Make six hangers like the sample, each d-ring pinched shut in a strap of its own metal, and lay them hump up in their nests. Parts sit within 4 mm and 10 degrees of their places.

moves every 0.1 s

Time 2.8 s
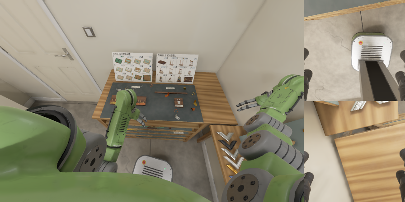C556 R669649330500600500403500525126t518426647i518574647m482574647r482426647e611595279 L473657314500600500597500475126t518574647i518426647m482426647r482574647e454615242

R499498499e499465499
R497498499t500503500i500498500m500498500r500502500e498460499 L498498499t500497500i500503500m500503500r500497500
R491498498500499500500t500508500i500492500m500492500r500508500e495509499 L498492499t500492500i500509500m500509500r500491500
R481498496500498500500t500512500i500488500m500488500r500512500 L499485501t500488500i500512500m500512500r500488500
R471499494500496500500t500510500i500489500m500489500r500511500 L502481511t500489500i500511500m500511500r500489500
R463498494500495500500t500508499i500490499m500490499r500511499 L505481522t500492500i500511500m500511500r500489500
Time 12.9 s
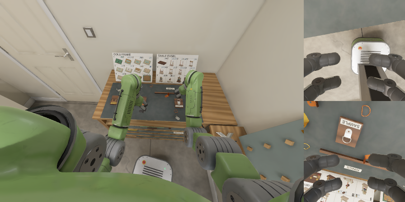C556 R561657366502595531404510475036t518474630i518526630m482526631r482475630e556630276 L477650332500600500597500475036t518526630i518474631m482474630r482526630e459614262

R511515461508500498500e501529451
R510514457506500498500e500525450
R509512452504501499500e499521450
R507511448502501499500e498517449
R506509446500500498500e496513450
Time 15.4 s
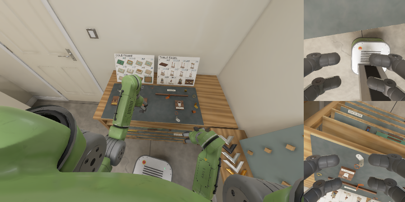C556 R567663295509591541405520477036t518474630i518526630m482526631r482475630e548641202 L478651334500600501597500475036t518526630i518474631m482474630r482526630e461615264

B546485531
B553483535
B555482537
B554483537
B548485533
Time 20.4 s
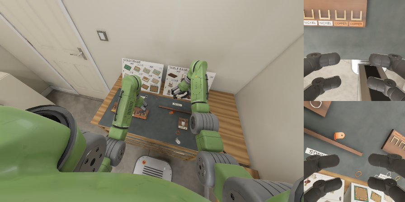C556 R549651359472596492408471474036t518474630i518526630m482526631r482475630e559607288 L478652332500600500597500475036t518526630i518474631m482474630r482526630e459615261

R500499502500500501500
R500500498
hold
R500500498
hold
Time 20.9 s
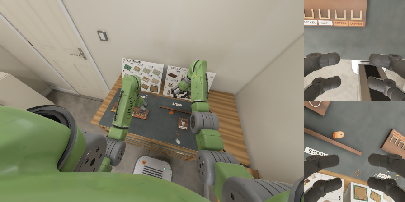C556 R549651359472596492408471474036t518474630i518526630m482526631r482475630e559606289 L478652332500600500597500475036t518526630i518474631m482474630r482526630e459615262

R500501499
R500502498
hold
hold
hold
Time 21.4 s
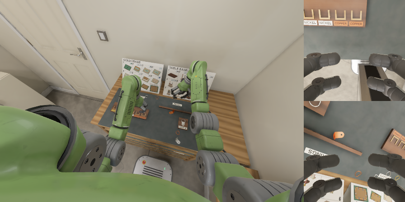C556 R549651359472596492408471474036t518474630i518526630m482526631r482475630e559607288 L477652332500600500597500475036t518526630i518474631m482474630r482526630e459615262

R501500499 L500501499
R501504499e501504501 L500505499e500506501
R500511499e500511501 L500511499e500512501
R499518498e500518501 L500517499e500518501
R500522499e500522501 L500522499e500522501
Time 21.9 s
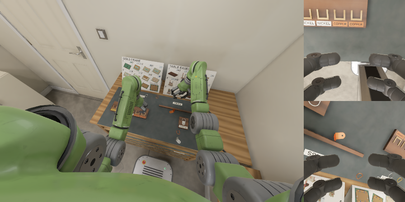C556 R549652359472596492408471474036t518474630i518526630m482526631r482475630e559606289 L478652332500600500597500475036t518526630i518474631m482474630r482526630e459615262

R500526499e500525501 L500527499e500526501
R500526499e500525501 L500527498e500527501
R500525498e500524500 L500525499e500525501
R500522498e500523501 L500522499e500523501
R500522498e500523501 L500522498e500523501
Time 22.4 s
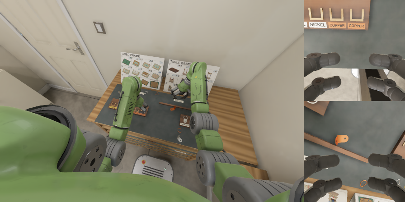C556 R549653359472596492408471474036t518474630i518526630m482526631r482475630e559607288 L477653332500600500597500475036t518526630i518474631m482474630r482526630e459615262

R500521499e500522501 L500521498e500523501
R500522499e500522501 L500522499e500522502
R500521499e500522501 L500521500e500522502
R500523499e500523501 L500523499e500523501
R500521499e500522501 L500522499e500523501
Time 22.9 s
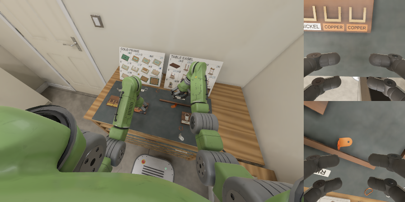C556 R549653359472596492408471474036t518474630i518526630m482526631r482475630e559607288 L478653332500600500597500475036t518526630i518474631m482474630r482526630e459615262

R500521499e500522501 L500521498e500522501
R500521499e500522501 L500521499e500522501
R500522498e500522501 L500522499e500523501
R500520498e500521501 L500521499e500522502
R500517499e500519501 L500517499e500519502
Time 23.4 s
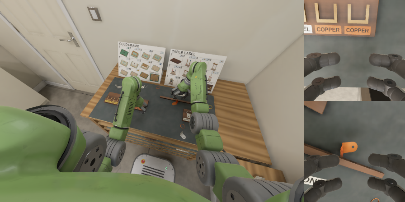C556 R549653359472596492408471474036t518474630i518526630m482526631r482475630e559607288 L478653332500600500597500475036t518526630i518474631m482474630r482526630e459616262

R500511499e501515502 L500511499e501514502
R500505499e500508502 L500505499e500507501
Re500502502
hold
hold
hold
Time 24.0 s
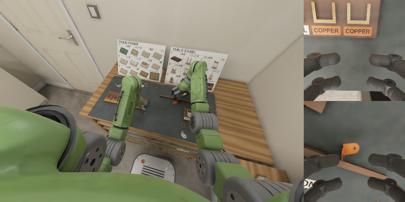C556 R549652359472596492408471474036t518474630i518526630m482526631r482475630e559608289 L478652332500600500597500475036t518526630i518474631m482474630r482526630e459616262

R501507503500501500500t500505500i500495500m500495500r500505500
R502516506500502500500
R502522507i500495500m500495500
R502523505501502500500t500502500i500495500m500495500r500505500
R501520502t500502500i500495500m500495500r500504500
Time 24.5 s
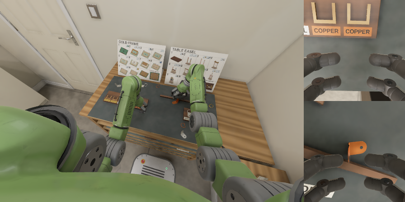C556 R550660362472596492407471476025t518479630i518520630m482520631r482480630e559610290 L478652332500600500597500475036t518526630i518474631m482474630r482526630e459616262

R501514500t500502500i500495500m500495500r500504500
R500507499t500503500i500495500m500495500r500505500
Rt500504500i500495500m500495500
Rt500504500i500495500m500495500r500504500
Rt500504500i500495500m500495500r500505500
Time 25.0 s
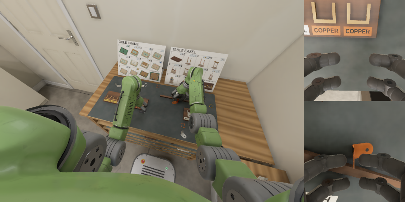C556 R550664362472596493407471477013t518484630i518513630m482513631r482486630e559612290 L478652332500600500597500475036t518526630i518474631m482474630r482526630e459616262

Rt500504500i500495500m500495500
Rt500504500i500495500m500495500r500505500
Rt500504500i500495500m500495500r500505500
Rt500504500i500496500m500496500r500505500
R500498499t500504500m500497500r500504500
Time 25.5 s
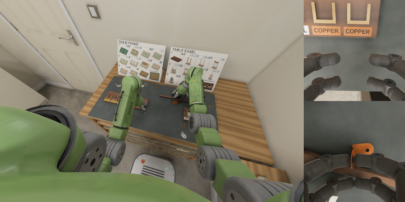C556 R550664362472596493407471477000t518490630i518506631m482506631r482493631e559612290 L478652332500600500597500475036t518526630i518474631m482474630r482526630e459616262

R500496499t500505500i500499500
Rt500501499i500497498m500496498r500503498
Rt500502497i500493495m500493495r500506495
Rt500504496i500489493m500490493r500509494
Ri500491495
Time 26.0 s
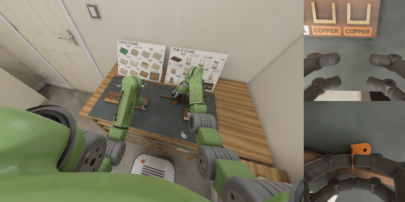C556 R550663362472596493407471477000t518491630i518504630m482505630r482494630e559612290 L478652332500600500597500475036t518526630i518474631m482474630r482526630e459616262

Rm500490494r500509495
hold
R500498499
R500497499i500492495
R500497498
hold
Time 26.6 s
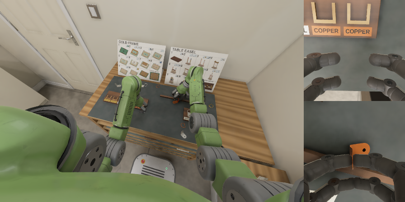C556 R550662362472596493407471477000t518491630i518504630m482505630r482494630e559612290 L478652332500600500597500475036t518526630i518474631m482474630r482526630e459616262

hold
hold
L505500507500488500500e503499510
L510501516500474500500e505499519
L514501523500462500500e508499526
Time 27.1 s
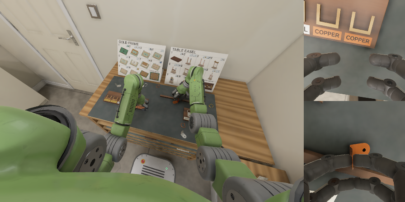C556 R550662362472596493407471477000t518491630i518504630m482505630r482494630e559612290 L480653337500600499600500498036t518526630i518474631m482474630r482526630e461616266

L517502527501457500500e510498528
L518501529501454500500e511496529
R500499499 L518501529501453500500e511494529
L518501529501453500500e511495529
Re500499502 L518502528501453500500e512500530
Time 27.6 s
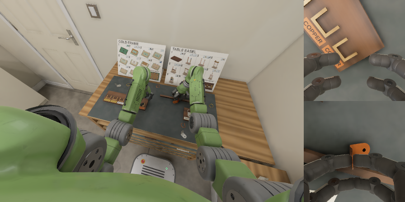C556 R550662362472596493407471477000t518491630i518504630m482505630r482494630e559611290 L489653352499600499570501572036t518526630i518474631m482474630r482526630e466612280

L518502529501453500500
L518501529501452500500
L518501529501452500500
L518502529501453500500
L518501529502453500500
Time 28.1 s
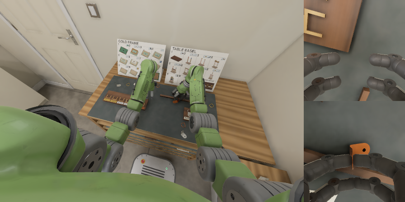C556 R550661362472596493407471477000t518491630i518504630m482505630r482494630e559611290 L498654367499600499493501600036t518526630i518474631m482474630r482526630e473613296

L518501528502453500500
L518501528501453500500
L518502529501453499500
L518502529501453500500
L518502529501453500500
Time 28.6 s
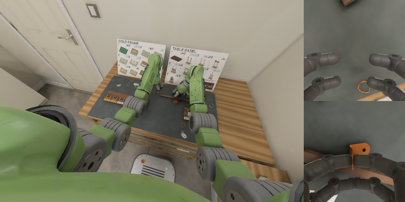C556 R550661362472596493407471477000t518491630i518504630m482505630r482494630e559611289 L508655382499600498421500562036t518526630i518474631m482474630r482526630e480611311

L517501528502454500500
L516501526502456500500
L514501521502463499500
L510500516501472499500
L505500508501484499500
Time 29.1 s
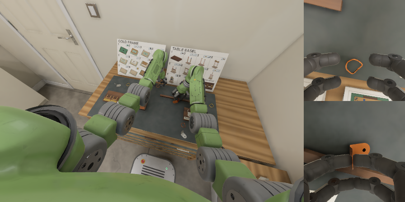C556 R550661362472596493407471477000t518491630i518504630m482505630r482494630e559611289 L515656394500600499400500502036t518526630i518474631m482474630r482526630e485598322

hold
hold
hold
hold
hold
L498499497
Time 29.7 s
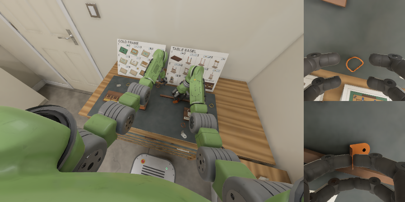C556 R550661362472596493407471477000t518491630i518504630m482505630r482494630e559611289 L515656394500600500400500500036t518526630i518474631m482474630r482526630e486598322

hold
hold
hold
hold
L493505498
L487513498
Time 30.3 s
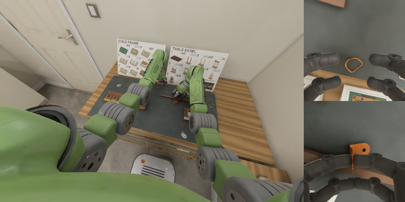C556 R550661362472596493407471477000t518491630i518504630m482505630r482494630e559611289 L514657394500600500400500500036t518526630i518474631m482474630r482526630e485599322

L485519497
L487521497
L492518498
L496513497
L498505492
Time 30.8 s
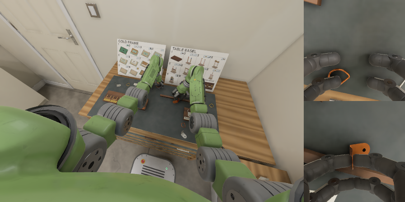C556 R550661362472596493407471477000t518491630i518504630m482505630r482494630e559611289 L509666394500600500400500500036t518526630i518474631m482474630r482526630e482603321

L496502486
L495499480
L494499476
L495499478
L497499484
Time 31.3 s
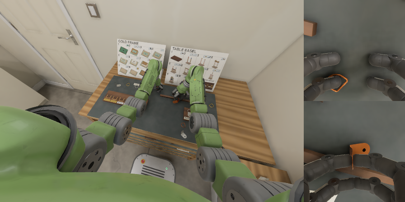C556 R550661362472596493407471477000t518491630i518504630m482505630r482494630e559611290 L507667385501600500400501500036t518526630i518474631m482474630r482526630e480614313

hold
L501499499
L502496502
L502492501
L501488499
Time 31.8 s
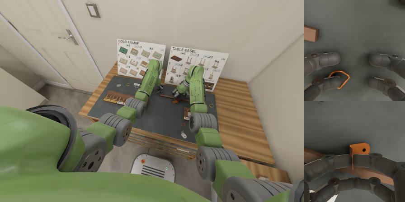C556 R550661362472596493407471477000t518491630i518504630m482505630r482494630e559611289 L507666384500600500400500500036t518526630i518474631m482474630r482526630e480614312

L502485499500497501500
L506485500500484500500
L511486502500471500500
L514487503500462500500
L516488503500460500500
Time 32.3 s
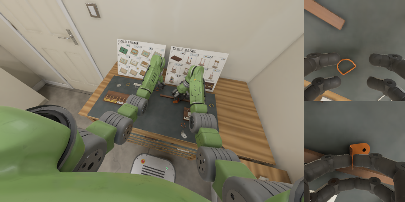C556 R550661362472596493407471477000t518491630i518504630m482505630r482494630e559611290 L511659385500600500406500466036t518526630i518474631m482474630r482526630e483610315

L514491502500463500500
L512492501500469500500
L506495500501481500500
L502497499
hold
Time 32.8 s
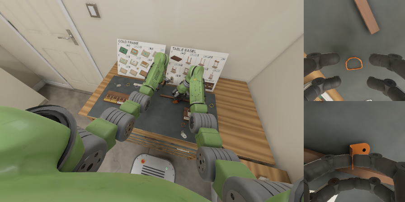C556 R550661362472596493407471477000t518491630i518504630m482505630r482494630e559611289 L516656386500600500429500429036t518526630i518474631m482474630r482526630e485607316

hold
L499499499
hold
hold
L499498499
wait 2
